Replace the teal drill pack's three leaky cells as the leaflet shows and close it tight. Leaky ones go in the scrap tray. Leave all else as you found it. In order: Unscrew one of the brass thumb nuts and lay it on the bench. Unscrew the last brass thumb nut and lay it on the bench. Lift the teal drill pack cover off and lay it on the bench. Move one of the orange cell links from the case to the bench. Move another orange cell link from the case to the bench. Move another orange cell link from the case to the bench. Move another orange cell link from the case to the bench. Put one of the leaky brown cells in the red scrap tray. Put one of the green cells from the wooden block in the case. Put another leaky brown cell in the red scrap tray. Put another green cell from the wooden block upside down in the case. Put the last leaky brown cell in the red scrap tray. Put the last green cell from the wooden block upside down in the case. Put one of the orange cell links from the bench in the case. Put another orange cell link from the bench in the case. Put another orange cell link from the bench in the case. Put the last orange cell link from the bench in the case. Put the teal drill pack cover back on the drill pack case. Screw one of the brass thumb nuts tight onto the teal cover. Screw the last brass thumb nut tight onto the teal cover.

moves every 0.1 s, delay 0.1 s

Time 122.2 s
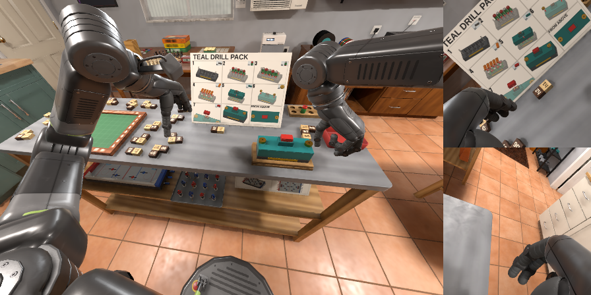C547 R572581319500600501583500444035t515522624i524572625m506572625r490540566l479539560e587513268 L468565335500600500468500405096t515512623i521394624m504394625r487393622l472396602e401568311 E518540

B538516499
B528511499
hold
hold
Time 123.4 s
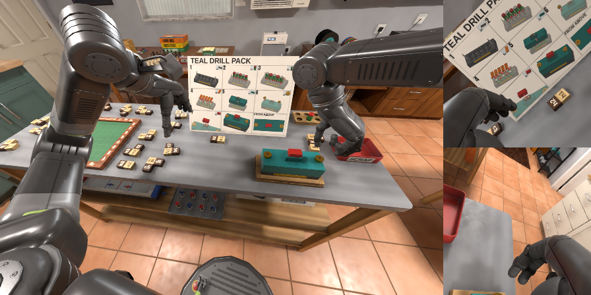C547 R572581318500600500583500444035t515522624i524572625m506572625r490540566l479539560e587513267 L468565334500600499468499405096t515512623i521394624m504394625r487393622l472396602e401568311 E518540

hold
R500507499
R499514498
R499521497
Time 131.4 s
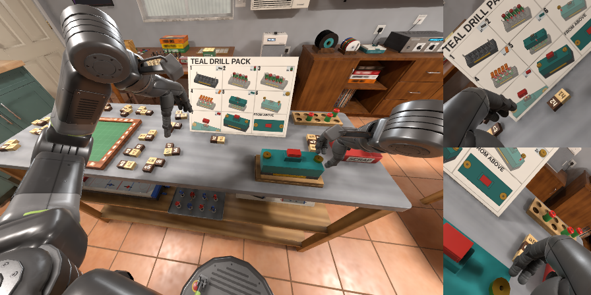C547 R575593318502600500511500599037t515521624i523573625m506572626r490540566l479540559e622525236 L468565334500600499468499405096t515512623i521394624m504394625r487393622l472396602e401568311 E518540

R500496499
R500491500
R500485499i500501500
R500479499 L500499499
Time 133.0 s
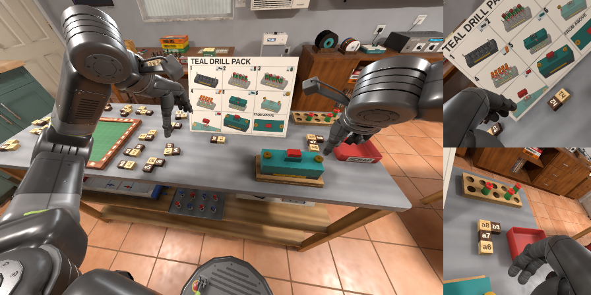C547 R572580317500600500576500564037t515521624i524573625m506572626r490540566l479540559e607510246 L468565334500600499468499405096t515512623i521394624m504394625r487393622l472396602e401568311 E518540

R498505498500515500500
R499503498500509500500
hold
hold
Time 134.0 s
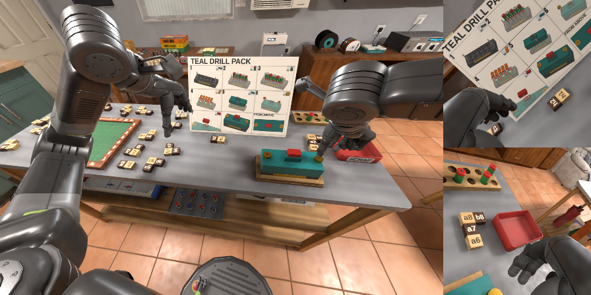C547 R571583317499600500589501545037t515521624i524573625m506572626r490540566l479540559e602509252 L468565334500600499468499405096t515512623i521394624m504394625r487393622l472396602e401568311 E518540

hold
R501506500t500501500i500499500
R500513500
R500520500500501500500
R500521499e497506509
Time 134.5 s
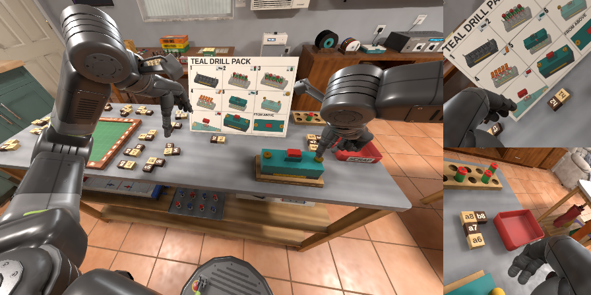C547 R571585317499600500589501545036t515521624i524572625m506572626r490540566l479540559e602511253 L468565334500600499468499405096t515512623i521394624m504394625r487393622l472396602e401568311 E518540

R501520499
R501516499
R500509499
hold
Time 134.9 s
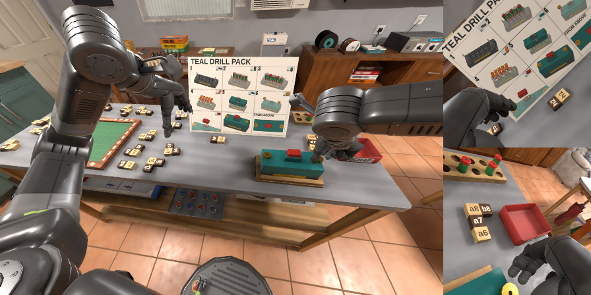C547 R571593318500600500590501544035t515522624i524572625m506572626r490540566l479540559e601514257 L468566334500600499468499405096t515512623i521394624m504394625r487393622l472396602e401568311 E518540

hold
hold
R501500499t500505500i500495500m500494500
hold
Ri500495500m500494500
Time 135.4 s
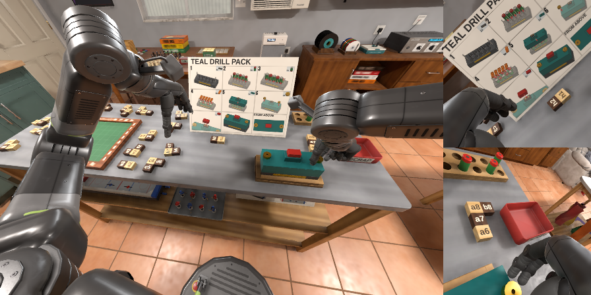C547 R571593318499600500590501544029t515524625i524569625m506568626r490540566l479540559e602514257 L468566334500600499468499405096t515512623i521394624m504394625r487393622l472396602e401568311 E518540

Rt500505500i499500500m500494500
Rt500505500m500494500
Rt500505500m500494500
Rt500506500
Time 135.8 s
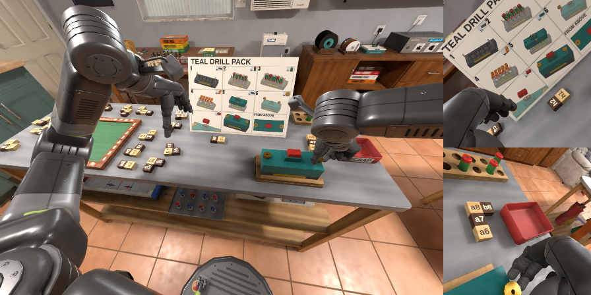C547 R571593318499600500590501544023t515527625i523569625m506562626r490540566l479540559e602514257 L468566334500600499468499405096t515512623i521394624m504394625r487393622l472396602e401568311 E518540

Rt500506500m500499499
Rt501508498i500497499m500495497
Rt502522492i499489497m500488494r500501498l500500498
Rt504534485i498483495m499481491r500500497
Rt505537482i498484495m499478489r500500497l501500497
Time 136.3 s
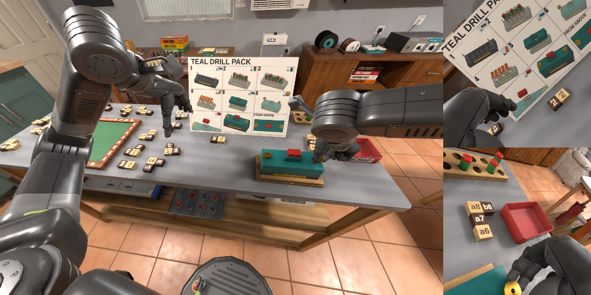C547 R571593318499600500590501544016t515532624i523564624m506561626r490540565l479540558e602514257 L468566335500600499468499405096t515512623i521394624m504394625r487393622l472396602e401568311 E518540

Rr500500497
Rr500500497l501500498
Ri498482494m503490495r500500497l500500498
Rt503534483i498481493r500500497l500500498
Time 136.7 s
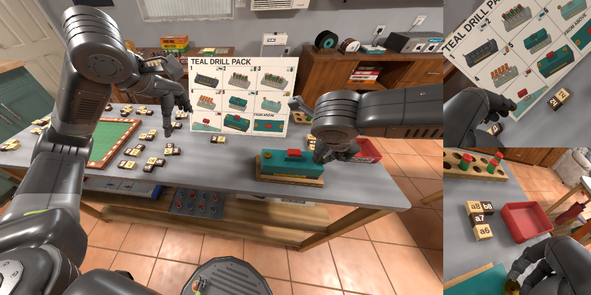C547 R571594318499600500590501544009t516534624i523565625m502552622r490540561l479540556e602514257 L468566335500600499468499405096t515512623i521394624m504394625r487393622l472396602e401568311 E518540

hold
Rm501491495r500501497l500501498
R501500501500498500500
R501500501500496500500
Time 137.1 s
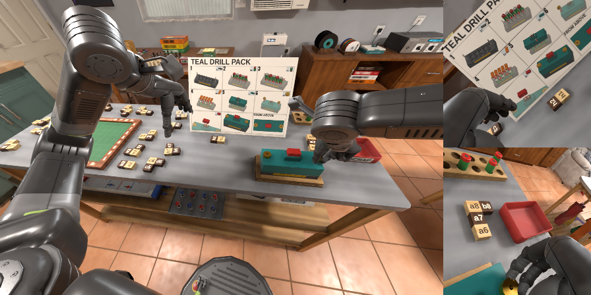C547 R571593317500600500590500544010t517534624i525565625m506553623r490540558l479540553e601514257 L468565335500600500468500405096t515512623i521394624m504394625r487393622l472396602e401568311 E518540

R501500502501492500500t501534483m500492496r500501499l500501498
R500500502501488500500
R500500502500483500500
R500500502500479500500i496480492r499501499
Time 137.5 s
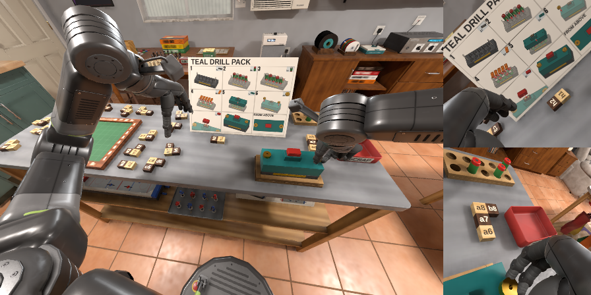C547 R571593317500600500583500556009t517535623i525565625m506553623r490542557l478541551e604514255 L468565335500600500468500405096t515512623i521394624m504394625r487393622l472396602e401568312 E518540

R500500502500475500500e517504483
R499500502501472501500
R499500502501467501500
R498500502501462501500
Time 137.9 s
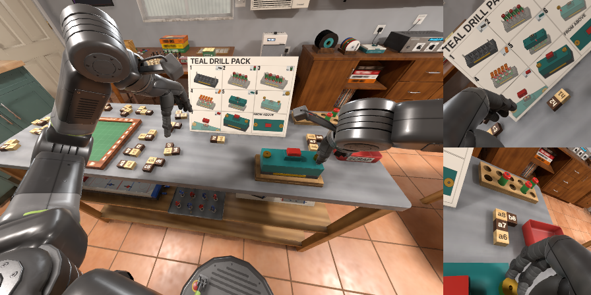C547 R571593317500600500559500581009t515535623i526564625m506553623r490542556l478542551e611516247 L468565334500600500468500405096t515512623i521394624m504394625r487393622l472396602e401568312 E518540

R497500502500456500500e531524472
R497499501500452500500m499493497r500501500
R497499501500450501500
R496499500501452501500
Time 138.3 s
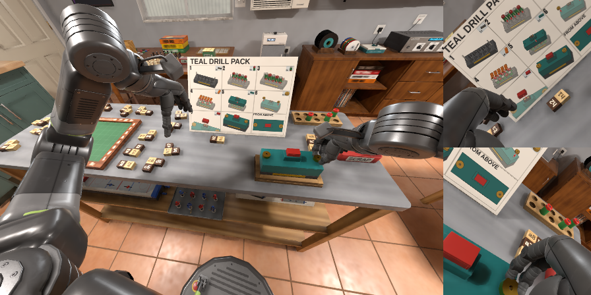C547 R571593318500600499505501600009t513535623i526564624m505554624r490543556l478542551e621525236 L468565334500600499468499405096t515512623i521394624m504394625r487393622l472396602e401568311 E518540

R496499499501454501500
R496499499501456500500t506533484i495480492m500491496e512525493
R496499499501456500500e511537502
R496500499500456501500e508544509
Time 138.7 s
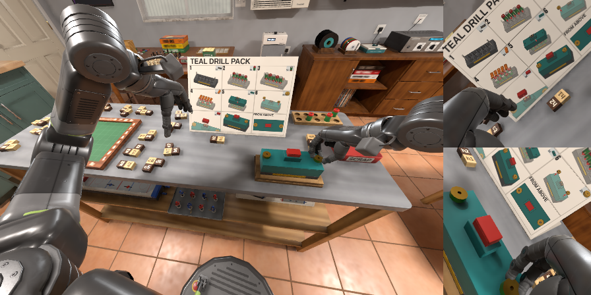C547 R571593318501600500450500587009t512535623i525564624m505554624r490543556l478542551e626534233 L468565334500600499468499405096t515512623i521394624m504394625r487393622l472396602e401568311 E518540

R496500498500453501500e504545516
R496500498500448500500e496536526
R496500497500443500500e488526536
R497500496499439500500t507533483i496479491e481515542
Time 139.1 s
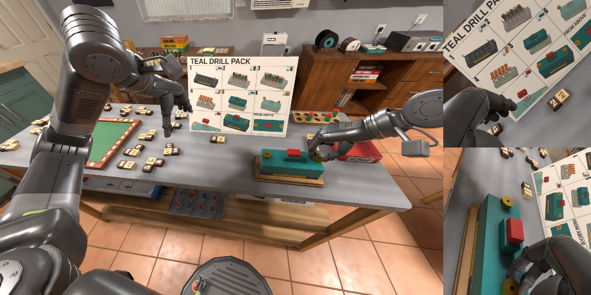C547 R571593318501600501413500549009t513535623i525565624m505554624r490543556l478542551e627546237 L468565334500600499468499405096t515512623i521394624m504394625r487393622l472396602e400568311 E518540

R497500496499438500500e474509548
R498500496499437500500e469504548
R499501496499437500500e464499549
R500501496499438500500e462497545
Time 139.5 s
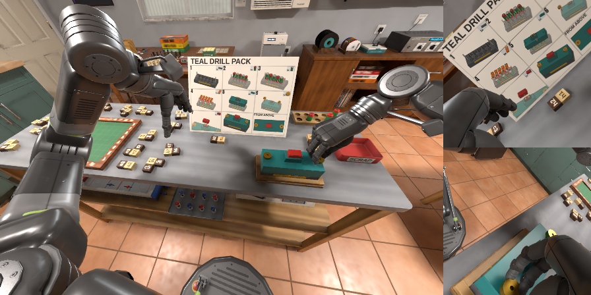C547 R571593318500600501407500463009t513535623i525565624m505554624r490543556l478542551e616550257 L468565334500600499468499405096t515512623i521394624m504394625r487393622l472396602e401568310 E518540

R501501496499442499500t507533484i495478491m501492497e464496537
R502501496499452499500e470492527
R503501496499466499500e479491517
R504501496499482500500e489493508
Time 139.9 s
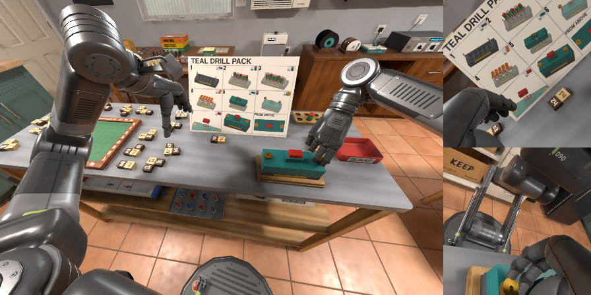C547 R571593318499600501443500418009t514535623i525565624m505553624r490543556l478542551e607548267 L468565334500600499468499405096t515512623i521394624m504394625r487393622l472396602e401568310 E518540

Rt506534483m500494497
hold
hold
R501499498500500500500
hold
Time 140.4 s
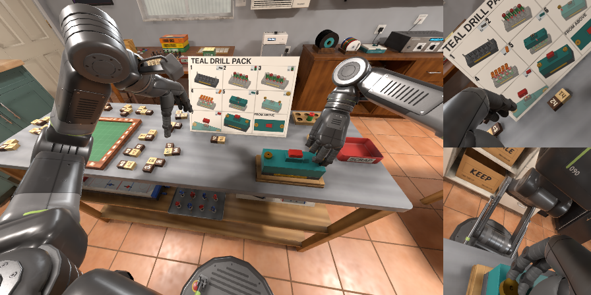C547 R570593318499600501452500413009t515535623i524565624m505553624r490543556l478542551e604546269 L468565334500600499468499405096t515512623i521394624m504394625r487393622l472396602e402568311 E518540

hold
hold
R500499499500500500500i496477490m501495498
hold
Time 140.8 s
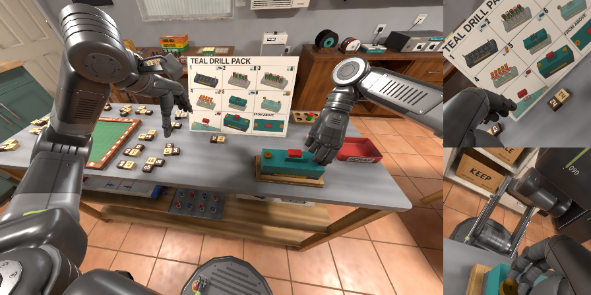C547 R570593318498600501451500413009t515535623i524565624m505553624r490543556l478542551e604546270 L468565334500600499468499405096t515512623i521394624m504394625r487393622l472396602e401568310 E518540

hold
hold
R501498497
R500499498m500496498
hold
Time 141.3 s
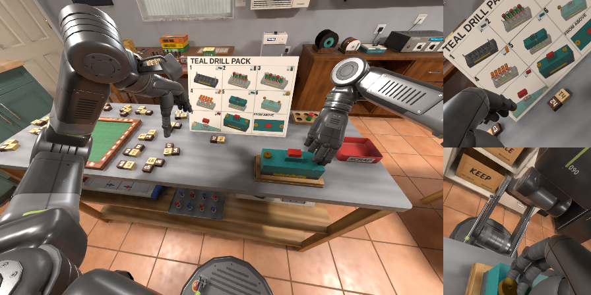C547 R570593319498600501451500413009t516535624i524565624m506553624r490543556l478542551e603546270 L468565334500600499468499405096t515512623i521394624m504394625r487393622l472396602e401568310 E518540

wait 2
Rt505532485i496478491m500497499
R502499496500501499500t502516494i498489496m500499499
R504500494499501499500t499500500i501500500m500501500
R504500494499502499500t500499500i500501500
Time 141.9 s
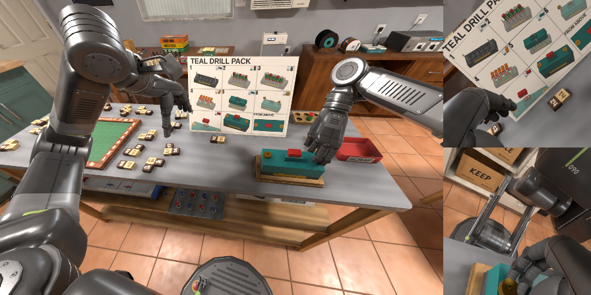C547 R570593318499600501451500413011t516533624i524565624m506553624r490543556l478542551e603546270 L468565334500600499468499405096t515512623i521394624m504394625r487393622l472396602e401568310 E518540

Rt500500499i500502500m500502500
R504500496500502499500t501500499i500503500m500503500
R503500496500504500500t501499499i500504500m500505500
R503499496500511500500t502492500i500509501m501518502r500498504l500499501
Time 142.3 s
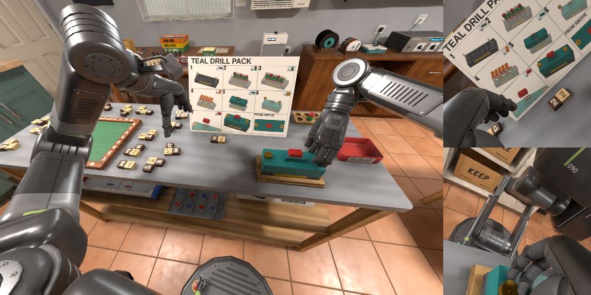C547 R570593318500600500449500414016t514530624i525567624m506554623r490543556l478542551e604546269 L468565334500600499468499405096t515512623i521394624m504394625r487393622l472396602e401568311 E518540

R503499497500520500500t502492501m501520502r500499503l501498505
R502499498500536500500t502493501i499504501m501517501r500497504l500499504e521499480
R501499499500550500500t500498500m500504500r500499505l500499503
R501500499500559500500t500501500i499501500m500498500l500500502
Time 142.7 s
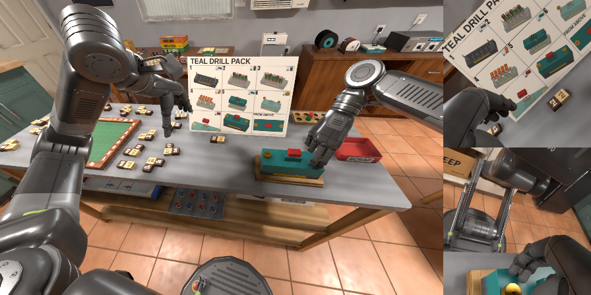C547 R570593318501600500418501442038t516521624i524574625m507575625r490540561l478540555e611546263 L468565334500600499468499405096t515512623i521394624m504394625r487393622l472396602e401568311 E518540

R501500499500561501500m500496500r500500504e536499454
R500500499501563501500m500497500l501500502
R500499499501562501500r500500502e528490451
R500499499501559501500i500502500l500500502
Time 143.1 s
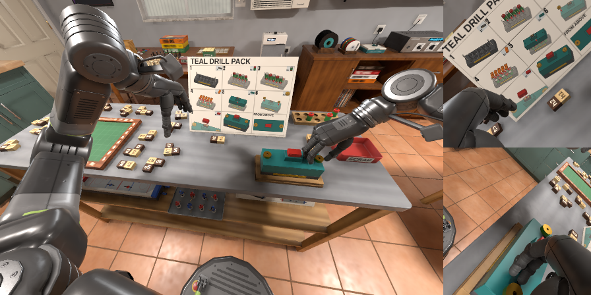C547 R570593318500600500402500518035t516523624i524574625m507570625r490540565l479540557e623545246 L468565334500600499468499405096t515512623i521394624m504394625r487393622l472396602e401568311 E518540

R500499499501556500500i500502501l500500502e514478464
R499499499501551500500
R499499499500546500500e501474481
R500500499500543501500
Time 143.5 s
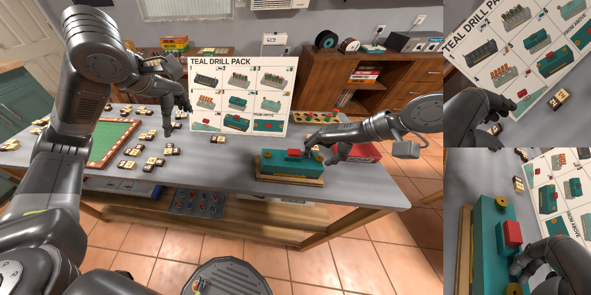C547 R570593318500600500435500576035t516523624i524575626m507570625r490540566l478539559e627537234 L468565334500600499468499405096t515512623i521394624m504394625r487393622l472396602e401568311 E518540

R500500499500542501500
R500500499500542500500e495485501
R500500499500542500500i500498499e494495510
R500500500500546499500t500503500i500497500m500499500e492498519
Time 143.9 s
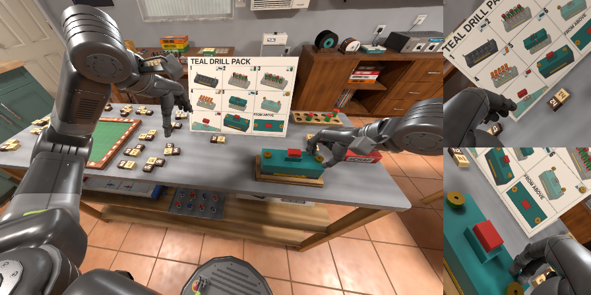C547 R571593318499600500483500598035t516523624i524575626m507570625r490540566l478539559e625531234 L468565335500600499468499405096t515512623i521394624m504394625r487393622l472396602e401568311 E518540

R500500500500551500500t501513497i499492498m499494498r500500498l501500499
R499499500500556500500t502523494i499488498m499490497r500500497l501500497
R500499500500560500500t502522494i499488498m499490497e467480544
R499498500499562499500t500490502i501503501m500505502r500500502l500500501
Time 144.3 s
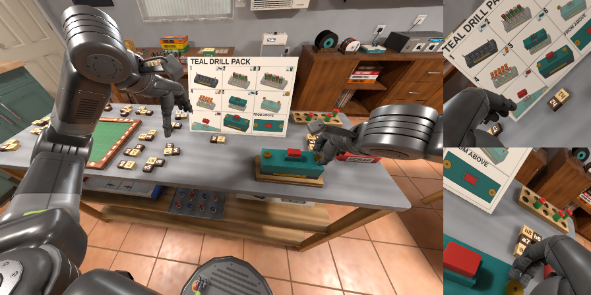C547 R570594318499600500541500591018t515533622i523567624m506565623r490540564l479540557e621529242 L468565335500600499468499405096t515512623i521394624m504394625r487393622l472396602e401568311 E518540

R500498500499563499500t500487502i501505501m501507502r500500502
R500499500499563499500t500486502i501506501m501508502r500500502e459493544
R500499499499563500500t500494501i500502501m500503501l500500501e459495539
R500499498499562500500t500499500m500499500e458492533
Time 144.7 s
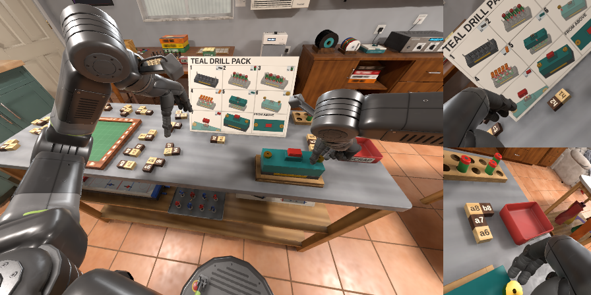C547 R571593318499600501594500534036t514521625i524571625m506572626r490540566l479539559e608524258 L468565334500600499468499405096t515512623i521394624m504394625r487393622l472396602e401568311 E518540

R499499497498561500500t501502500e459490527
R499499498499555500500t501503500e462489521
R499499499499545500500
R500499499500528500500t501502500e485499509
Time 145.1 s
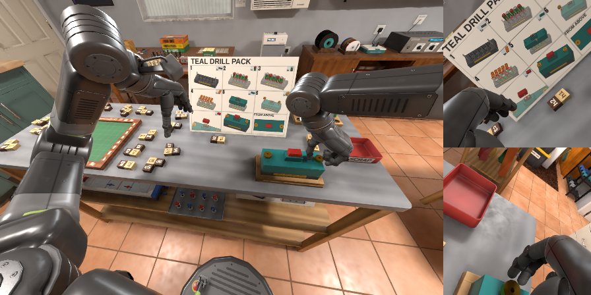C547 R571593318500600501592501461033t515523625i524571626m506570625r490540566l479539559e593520268 L468565334500600499468499405096t515512623i521394624m504394625r487393622l472396602e401568311 E518540

R501499498499514500500
hold
hold
hold
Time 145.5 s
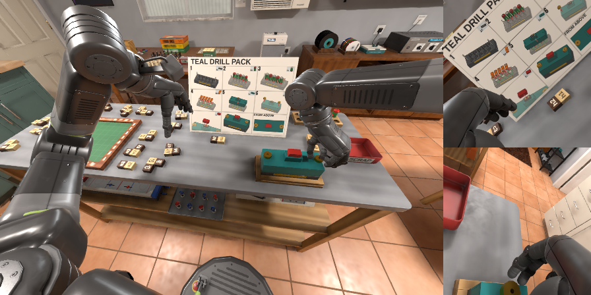C547 R571593318500600500583500444032t515524625i524571626m506570625r490540566l479539559e590520271 L468566334500600499468499405096t515512623i521394624m504394625r487393622l472396602e401568311 E518540

R500499499500499500500t500504500i500495500m500496500
R501499499500498500500t500505500i500493500m500495500
R501499499500497500500t499505500i500493500m500495500
Rt499505500i500493500m500495500
R500499499501498500500t500505500i500498500m500495500
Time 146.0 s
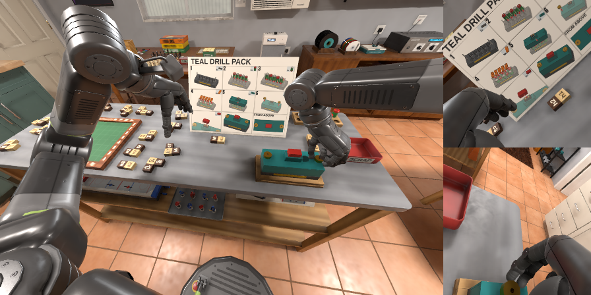C547 R571593318500600500584500446021t515529625i524565626m506565625r490540566l479539559e590520270 L468566334500600499468499405096t515512623i521394624m504394625r487393622l472396602e401568311 E518540

R500500499501497500500t500500499m500495500
R500500499500490500500m500494500
R501500499500480501500t500503499i499495498m500499499
R500499499500463501500t501510498i499492498m500498498r500500499l500500499
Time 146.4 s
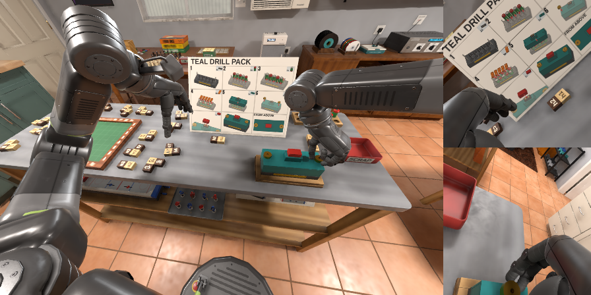C547 R571593318500600500587500451019t515529624i524565626m506560626r490540566l479539559e590520270 L468566334500600499468499405096t515512623i521394624m504394625r487393622l472396602e401568311 E518540

R500499500501449500500t501517496i499489497m500496497r500500497l500500497e519489480
R500499499501440500500t502519495i498488497m499493497l501500497
R500499499501439500500i498487496r500500497
R500499499500438500500r500500497l501501498e537498464
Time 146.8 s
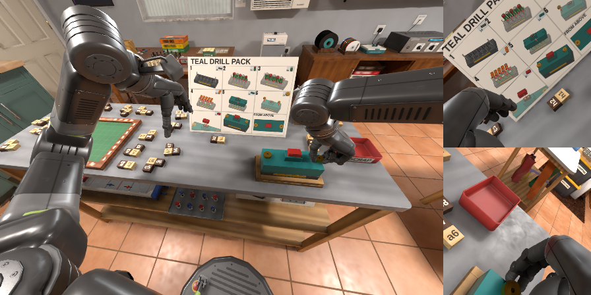C547 R571593318500600500600500506016t514532624i525564626m506561625r490540563l478539557e596517264 L468565334500600499468499405096t515512623i521394624m504394625r487393622l472396602e401568311 E518540

R500499500500439500500l501501498
R498499501500438501500m500496498r500500497l500500498
R496500502501438501500m500498499r500500497l500500498e542520457
R493500503501440502500e535519459
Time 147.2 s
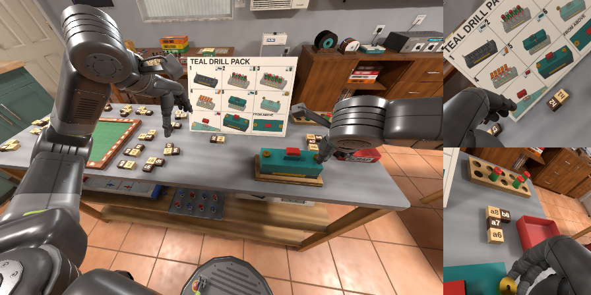C547 R572593317501600499566500575010t515536624i522567627m505554622r490540560l479540554e611518250 L468565335500600500468500405096t515512623i521394624m504394625r487393622l472396602e401568312 E518540

R489499502501442502500t502511496i501484496m500498500r500501498l500501498e528520465
R486499501500446502500l500501498e521519474
R483499498500453502500r500501499
R482501496499471503500i502490497m500498499r500501499l500501499
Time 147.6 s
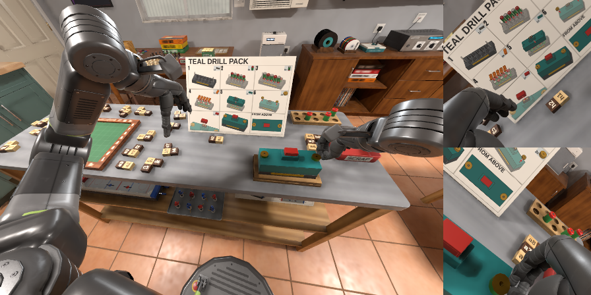C547 R573593319502600500501500600000t516546620i520560625m505554623r490541558l478541552e620525235 L467565335499600499468499405096t515512623i521394624m504394625r487393622l472396602e398568311 E518540

R498497498500512499500t501504499m500497499 B500500500
Ri500495498r499501499
Rr499501499
R503501499t503504499i500495499m500495498r499501499
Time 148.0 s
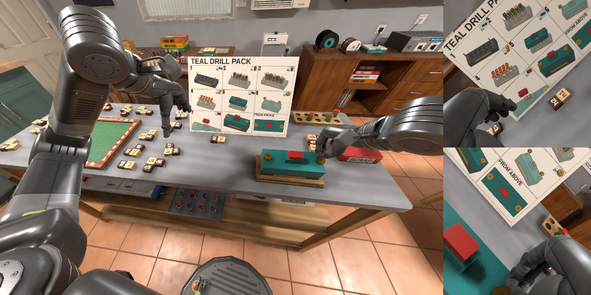C547 R574592318504600501496499600000t514548620i523554624m505555623r490542556l478542551e623525233 L468565334500600499468500405096t515512623i521394624m504394625r487393622l472396602e401568311 E518540

Rr500501499
R501501498
Rt500490505i500502501m501501502r500498510l501497509
Rt500494504m501499502
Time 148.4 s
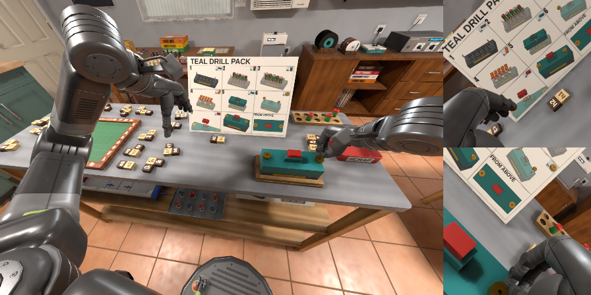C547 R574592319503600501496499600000t515548620i524555625m506554624r490542556l478542551e623525234 L468565334500600499468499405096t515512623i521394624m504394625r487393622l472396602e401568311 E518540

R500499499500500500500m501497501
Ri500498499m500499499
Rt501501499i499494498m499497498r500500499l500500499
Rt502508496i498491496m499494496r500500497l501500497
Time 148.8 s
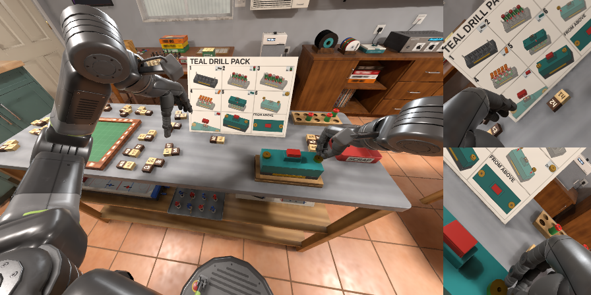C547 R574592319504600502496498600000t515545623i524558626m507554626r490540566l479539560e623525234 L468565334500600499468499405096t515512623i521394624m504394625r487393622l472396602e401568311 E518540

Rt502512495i498489496m499493496r500500498l501500498
R499500497t501507497i498493497m500496497r500500499
R500501496499502501500t500492501i500503500m500506500r500500501l500500501
Rt499476503i501514500m501516501r500500502
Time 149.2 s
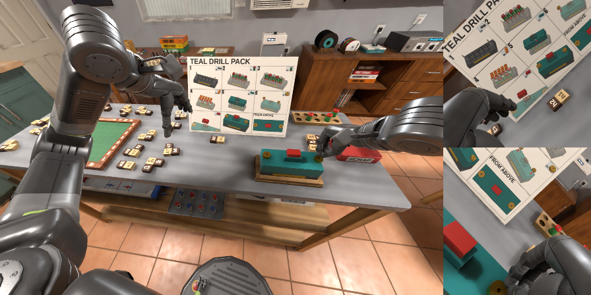C547 R574592319504600502496498600000t516549621i523555625m506554624r490540563l479539558e623525233 L468565334500600499468499405096t515512623i521394624m504394625r487393622l472396602e401568311 E518540

Rt499473503i501516500m500517501l500500502
R500501497t500472503i500513500r500500502
Rt500486501i499506500
R501500499499501500500t500497500m500502500
